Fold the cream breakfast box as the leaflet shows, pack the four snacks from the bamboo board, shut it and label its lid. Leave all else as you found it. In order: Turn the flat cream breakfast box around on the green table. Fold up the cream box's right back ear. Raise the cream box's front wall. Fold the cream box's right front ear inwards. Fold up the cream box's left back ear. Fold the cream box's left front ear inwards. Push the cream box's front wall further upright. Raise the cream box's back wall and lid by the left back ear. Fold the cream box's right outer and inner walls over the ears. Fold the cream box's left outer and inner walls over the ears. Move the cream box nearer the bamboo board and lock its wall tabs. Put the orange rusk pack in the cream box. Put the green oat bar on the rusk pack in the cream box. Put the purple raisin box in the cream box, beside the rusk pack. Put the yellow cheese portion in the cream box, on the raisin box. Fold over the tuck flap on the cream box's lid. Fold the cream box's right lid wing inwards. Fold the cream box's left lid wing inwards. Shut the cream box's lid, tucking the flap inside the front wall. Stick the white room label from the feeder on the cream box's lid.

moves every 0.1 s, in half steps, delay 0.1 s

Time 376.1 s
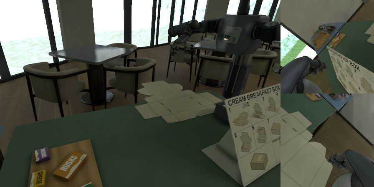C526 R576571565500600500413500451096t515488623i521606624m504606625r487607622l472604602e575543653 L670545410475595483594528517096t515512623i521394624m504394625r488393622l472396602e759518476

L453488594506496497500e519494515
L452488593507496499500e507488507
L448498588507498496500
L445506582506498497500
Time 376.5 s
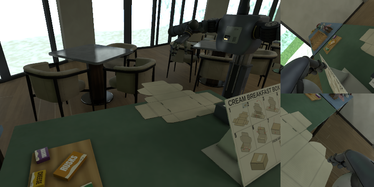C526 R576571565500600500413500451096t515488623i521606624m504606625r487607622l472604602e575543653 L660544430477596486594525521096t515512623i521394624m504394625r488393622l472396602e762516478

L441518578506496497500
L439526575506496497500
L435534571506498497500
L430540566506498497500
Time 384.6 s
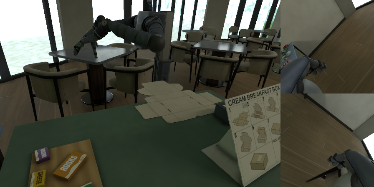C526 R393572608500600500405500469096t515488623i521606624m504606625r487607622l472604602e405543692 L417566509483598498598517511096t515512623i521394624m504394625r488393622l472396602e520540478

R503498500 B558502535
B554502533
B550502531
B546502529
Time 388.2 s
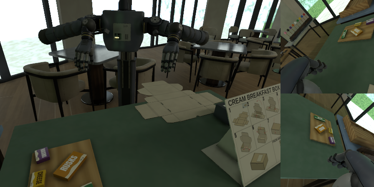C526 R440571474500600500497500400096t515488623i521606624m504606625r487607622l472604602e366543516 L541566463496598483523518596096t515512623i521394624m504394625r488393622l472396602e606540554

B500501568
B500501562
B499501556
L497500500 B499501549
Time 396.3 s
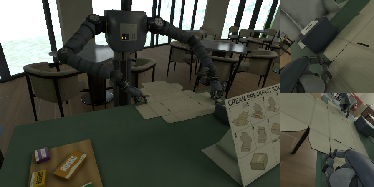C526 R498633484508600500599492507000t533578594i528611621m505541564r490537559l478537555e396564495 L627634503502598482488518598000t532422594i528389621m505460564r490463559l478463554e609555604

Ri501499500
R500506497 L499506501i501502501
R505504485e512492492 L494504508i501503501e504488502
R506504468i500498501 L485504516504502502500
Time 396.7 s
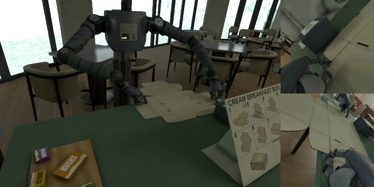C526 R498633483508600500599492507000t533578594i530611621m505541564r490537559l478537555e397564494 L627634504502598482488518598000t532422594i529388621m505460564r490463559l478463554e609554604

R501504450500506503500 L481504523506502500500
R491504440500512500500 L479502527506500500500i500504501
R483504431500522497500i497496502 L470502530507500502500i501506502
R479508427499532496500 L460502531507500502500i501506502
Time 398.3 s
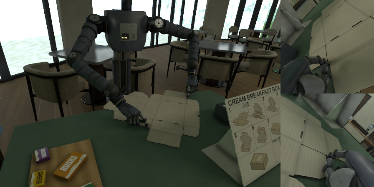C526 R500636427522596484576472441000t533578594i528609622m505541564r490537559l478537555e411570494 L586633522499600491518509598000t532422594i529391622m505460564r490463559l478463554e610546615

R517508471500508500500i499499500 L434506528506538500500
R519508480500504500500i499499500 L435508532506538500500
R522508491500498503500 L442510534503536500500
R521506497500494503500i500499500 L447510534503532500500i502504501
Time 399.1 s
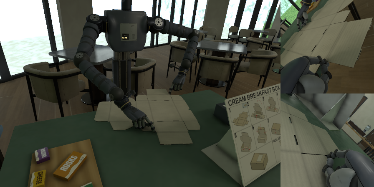C526 R507636423524596482576471442000t533578594i527610621m505541564r490537559l478537555e419570492 L567634532496600494555507583000t532422594i530394623m505460564r490463559l478463554e610544614

Ri502497501
Ri502497501
Ri502497501
Ri502497501 Li499499499
R497502497i502497501 L504498504i499498499
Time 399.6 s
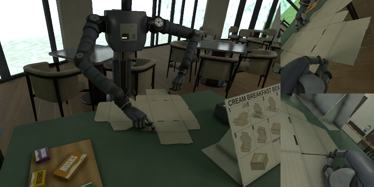C526 R507636423524596482576471442000t533578594i528610621m505541564r490537559l478537555e419570492 L567634532496600494555507583000t532422594i529391622m505460564r490463559l478463554e610544614

R493500493i502497501 L509498510
R488492492 L512490513
R485484498500498503500 L509480510
R481468509e465480491 L508466503i500501500
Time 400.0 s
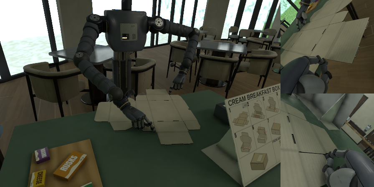C526 R505635422523596483577471443000t533578594i530608622m505541564r490537559l478537555e418568492 L569632535496600494555507583000t532422594i528389621m505460564r490463559l478463554e611541617

R480456526501496501500i499501499e449478495 L506456492500496500500
R482460552503490503500i499502499 L504462463497490500500
R488472576503484506500 L502478431493486501500
R492482592503478506500 L501490409493484501500
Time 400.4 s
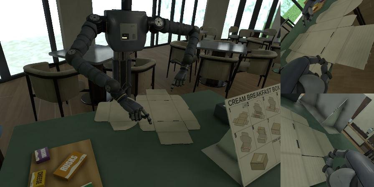C526 R501626435521597485582474449000t533578594i529609621m505541564r490537559l478537555e406565492 L570625524496599491549510587000t532422594i528390621m505460564r490463559l478463554e611541615

R493488599503476506500 L500496400494482503500
R491492603504476507500 L500498397493480501500
R491492606504476507500 L499498398493480501500
R491492606504476507500 L499496398491480502500e483558437
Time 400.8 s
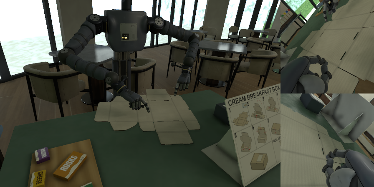C526 R499624454519598490590479462000t533578594i529609621m505541564r490537559l478537555e395564495 L570624505496599487537514592000t532422594i528390621m505460564r490463559l478463554e609554604

R492490604504476507500e469488507 L500498397491480502500e478554434
R493490602504476507500e474486504 L500498397492480500500e473554432
R491490603504476507500 L499498398492480500500
R492492604504476507500 L499498398492480500500
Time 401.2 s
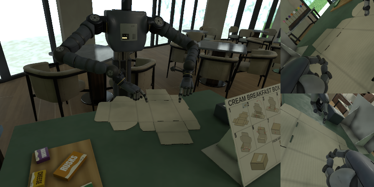C526 R497622476515599494596484478000t533578594i529609621m505541564r490537559l478537555e389563497 L570624482497598481523520595000t532422594i528390621m505460564r490463559l478463554e603566589

R492490604503476506500 L499496398493480501500
R491490603503476506500 L499498398491480502500
R491490603502476509500 L500498397490480501500
R493490602502476509500 L499498398492480500500
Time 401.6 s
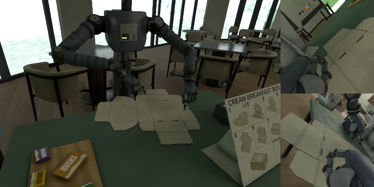C526 R495620499511599498599489495000t533578594i529609621m505541564r490537559l478537555e387563499 L570623460499597475508525596000t532422594i528390621m505460564r490463559l478463554e593574572

R494490597504478507500 L499498398492480500500
R494494568504484504500 L499498398493480501500
R497498532e503498497 L499498404493482501500
R500500508501498501500 L499500439494488500500
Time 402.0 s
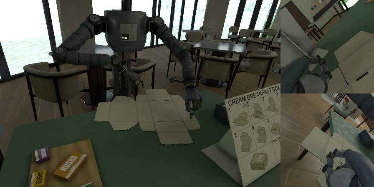C526 R494619513507600500600493506000t533578594i529609621m505541564r490537559l478537555e388564499 L570622438501596470494530595000t532422594i528390621m505460564r490463559l478463554e580576555

R500500503
L503500500
hold
hold
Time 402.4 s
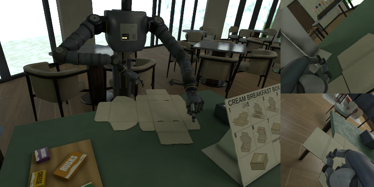C526 R494619514507600501600493506000t533578594i529609621m505541564r490537559l478537555e388564498 L570622436502595469492531595000t532422594i528390621m505460564r490463559l478463554e578576552

hold
R500500497
L501500499
hold
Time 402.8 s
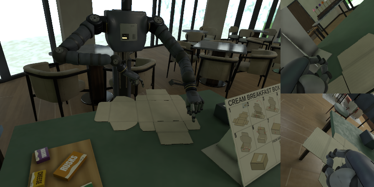C526 R494619514507600501600493506000t533578594i529609621m505541564r490537559l478537555e388564498 L570623435502595469492531595000t532422594i528390621m505460564r490463559l478463554e578576552

L500500500
hold
hold
R507528496 L500528497
R515554492 L499556493
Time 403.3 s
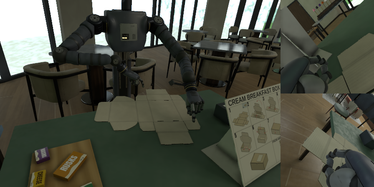C526 R494621513507600501600493506000t533578594i529609621m505541564r490537559l478537555e389565499 L570624435502595469492531595000t532422594i528390621m505460564r490463559l478463554e577577552

R513560494 L496560493
R509550495 L497546494
R503540497 L499536499
R501530499 L499528501
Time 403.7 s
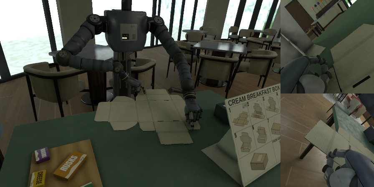C526 R496632512507600501600493506000t533578594i529609621m505541564r490537559l478537555e392570500 L569635434502595469492531595000t532422594i528390621m505460564r490463559l478463554e572579549

R501518499499500499500
Li500501501
L500506500501502499500i501502501
hold
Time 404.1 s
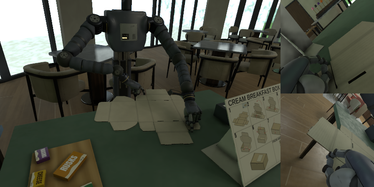C526 R497634512507600500600493507000t533578594i529609621m505541564r490537559l478537555e392571501 L569637434502595468493532595000t532422594i528389621m505460564r490463559l478463554e571579549

Li501503501
R499500499 L501504501
R492500488 L505504512503498500500i501503502
R484500479 L513506523503496500500
R467500470 L528504534503494500500i500505502
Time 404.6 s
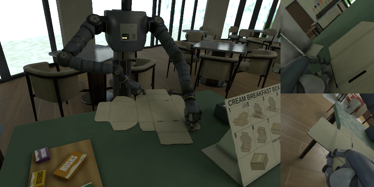C526 R496634510507600501600493506000t533578594i529609621m505541564r490537559l478537555e390569501 L570637435502595468492532595000t532422594i530387620m505460564r490463559l478463554e573580552

R452498465 L545504543503492500500i499504502
R444498459i499501500 L551502553e545500549
R443500455 L552502560506498500500i498505502e553492555
R445502455i498501500 L549502569e552492560
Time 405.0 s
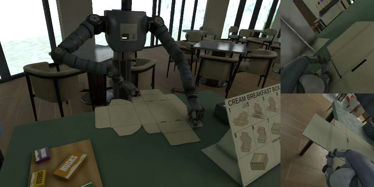C526 R485634503507600500600493507000t533578594i530609621m505541564r490537559l478537555e382561501 L578637444503595469489531594000t532422594i530387621m505460564r490463559l478463554e581581562

R449500459 L539502575508500500500
R452500465 L529500579508500500500i499506502
R452500468 L522500580508500500500i499507502
R453500472500506500500 L513500583510500502500i499508503
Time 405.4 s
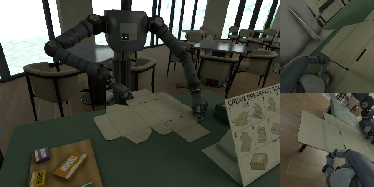C526 R474634495507600501600493507000t533578594i528610621m505541564r490537559l478537555e375554503 L586636460503596473489528595000t532422594i529388621m505460564r490463559l478463554e590579576

R454500480500514500500 L506500584511500501500i499508503
R455502484501518501500 L499500585511504501500i499508503
R455500484500518500500 L497502586511510501500
R461500481500518500500i501500500e475482517 L496502585511514501500i499508502
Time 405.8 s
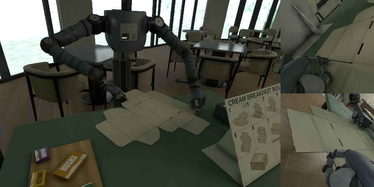C526 R464634490507600500600493497000t533578594i528610621m505541564r490537559l478537555e368551508 L587635477502597478490522597000t532422594i528389621m505460564r490463559l478463554e597575590

R466500477500520500500 L496502585513516502500
R473494468500520500500 L499502585513516502500i500508502
R481486461500522500500 L500502586513516499500
R491490451500524503500 L497502586513518499500
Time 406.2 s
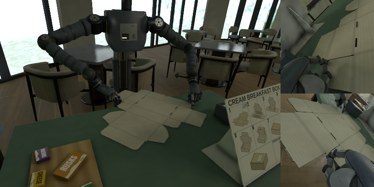C526 R457633484508600499598492482000t533578594i529610622m505541564r490537559l478537555e364548510 L586634494500599483501517599000t532422594i528391621m505460564r490463559l478463554e604565602

R500498443500526503500 L495502586513520499500
R504504436500528500500 L486502583513522499500
R502508434500528500500 L474504581513526499500i501507502
R497510438499528499500i499500500 L460504575510532499500
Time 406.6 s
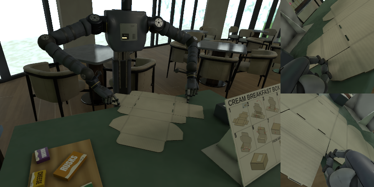C526 R457633472507600498593493463000t533578594i530610621m505541564r490537559l478537555e367550509 L584633511499599489515511598000t532422594i528391621m505460564r490463559l478463554e608553611

R497508443497526497500 L452506569507536499500
R502508446497524497500i498499500 L446508566506538500500
R511510447497520497500 L446510563504538499500i502506502
R522510450497516497500i498498501 L448512556504536499500
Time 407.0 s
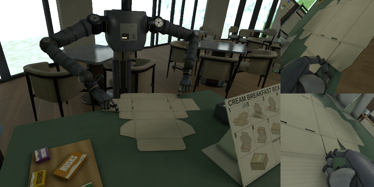C526 R458633460510599495584489447000t533578594i530611621m505541564r490537559l478537555e369555508 L575633525497600491539509592000t532422594i528391621m505460564r490463559l478463554e610545615

R528508453496514498500i498498501 L453512546506534500500
R527508462496510498500i498498501 L462512535506526500500i502505502
R521508473497506500500 L471502518501518499500i500496499
R513506491 L481500506501510499500i499497499
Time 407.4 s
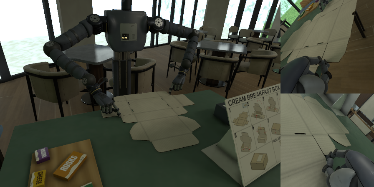C526 R463634451513599491579484440000t533578594i528610621m505541564r490537559l478537555e375559506 L566635533496600493557508582000t532422594i529397623m505460564r490463559l478463554e610544615

R506506503501498501500 L490500495i499496499
Li500495498
Ri502500501 Li500494498
Li500493498
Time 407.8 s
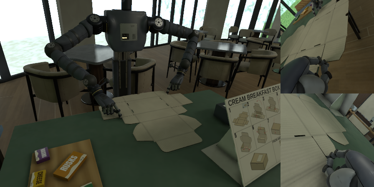C526 R464634450513599491579484440000t533578594i526609621m505541564r490537559l478537555e375560505 L564635533496600494560507580000t532422594i528394623m505460564r490463559l478463554e610545614

Li500494498
Ri503499500 Li501494498
Ri503498500 L500500497
R501506501i504499500 L501498501
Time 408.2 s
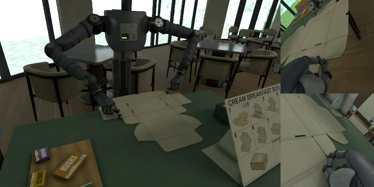C526 R464634450513599490579484440000t533578594i527610622m505541564r490537559l478537555e375560506 L564635533496600494560507580000t532422594i528390621m505460564r490463559l478463554e610545614

R499504496i504500500 L504496507
R496500493 L505494512
R496494493 L506490513i500501500
R493480495i500500499 L505478512i500503501
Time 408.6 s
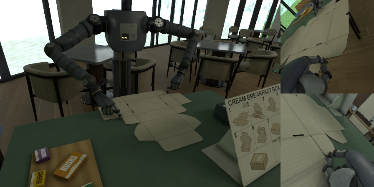C526 R463634449513599491579484441000t533578594i531610622m505541564r490537559l478537555e375558505 L565633535496600494560507580000t532422594i529386620m505460564r490463559l478463554e610543616

R492462500i499500500e486472497 L505462512
R496446498499504501500i498500500e485470498 L506444503500498500500i500502501
R506438495499510499500e490484501 L506432489500494500500
R509452492499510499500i499500500 L505446485
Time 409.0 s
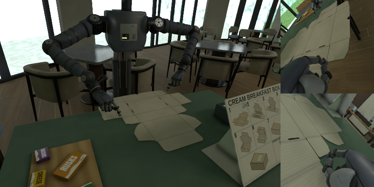C526 R463625448512599490578485439000t533578594i530610621m505541564r490537559l478537555e372554505 L566624536496600494559507581000t532422594i529390621m505460564r490463559l478463554e611535619

R506478495500506500500 L502476493
hold
hold
hold
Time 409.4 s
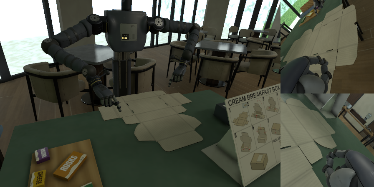C526 R464620447512599490575484436000t533578594i529610621m505541564r490537559l478537555e372553505 L567619535496600494557507582000t532422594i529390622m505460564r490463559l478463554e611534619

hold
hold
R501500501
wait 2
R499506501 L499504499
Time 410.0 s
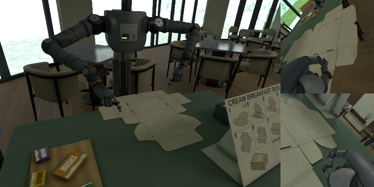C526 R464620447512599490575484436000t533578594i529610621m505541564r490537559l478537555e372554505 L567619535496600494558507581000t532422594i529390622m505460564r490463559l478463554e611534619

R500530503500498500500 L497528500
R503552503 L493552501500502500500
R503556503500498500500 L494556500500504500500
R501546501 L497548500
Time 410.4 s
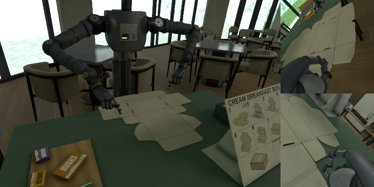C526 R464628448512599490576484437000t533578594i529610621m505541564r490537559l478537555e374557505 L565626535496600494558507581000t532422594i529390622m505460564r490463559l478463554e611539617

R501536501 L497540500
R500526500 L497530500
R500514500500498500500 L500518500
hold
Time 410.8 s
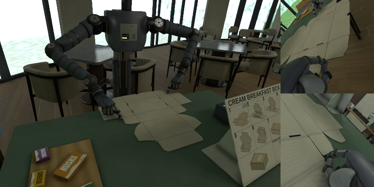C526 R464634448513599490576484437000t533578594i529610621m505541564r490537559l478537555e376560505 L565634535496600494559507580000t532422594i529390622m505460564r490463559l478463554e610544615

R499506501501500501500
hold
hold
Ri499498501
hold
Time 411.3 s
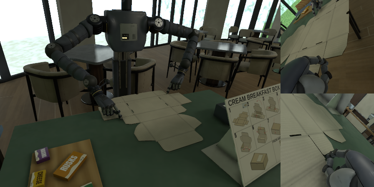C526 R464634448513599490576483438000t533578594i529611621m505541564r490537559l478537555e376560505 L565634535496600494559507580000t532422594i529390622m505460564r490463559l478463554e610544615

Ri499497501 L501498499
Ri500497501
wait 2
R500504506503498503500i500497501 L497500497
R499504511503496503500 L495500494500502500500
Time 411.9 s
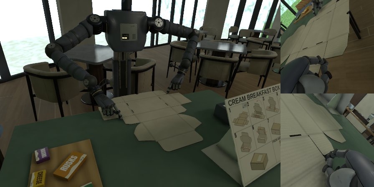C526 R464634448513599490577483438000t533578594i528611621m505541564r490537559l478537555e376560505 L565634534496600494559507580000t532422594i529390622m505460564r490463559l478463554e610544615

R499504511501496504500 L496500496
R498504510501496504500i501496502 L499500501
R499504511503496503500 L499500499
R501504510503496503500i501495502 L497500494
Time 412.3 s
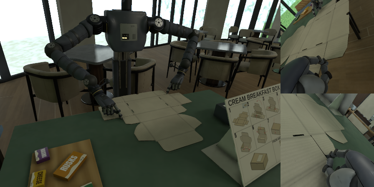C526 R464634450513599490578484440000t533578594i528612621m505541564r490537559l478537555e375559505 L565634534496600494560507580000t532422594i529391622m505460564r490463559l478463554e610545615

R502504509501496501500i502495502
Li500498499
Ri503495502 L499500499
Ri503495501
Ri504495501 Li500496498
